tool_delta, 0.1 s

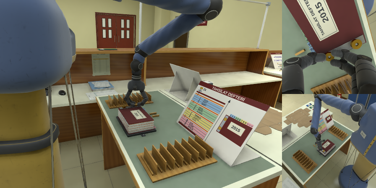R -21 450 1062, 0 100 -1, -99 0 15, 12, tips 0 -20 158, 15 15 159, -15 14 159. Base. Camera 1333, 1 33 94, 100 -3 0

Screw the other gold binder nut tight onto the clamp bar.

R501500500500500522488t500514493i500488494m500489494
